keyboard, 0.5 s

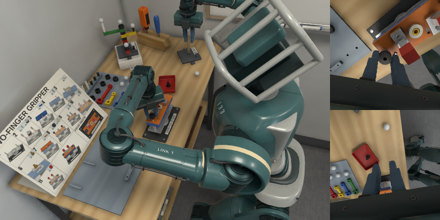R 36 674 993, -1 100 0, 94 1 -35, 18. L -135 792 677, 0 100 0, 94 0 33, 24. Base. Camera 931, -8 75 66, 99 10 0

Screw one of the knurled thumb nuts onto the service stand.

L> f6 x3
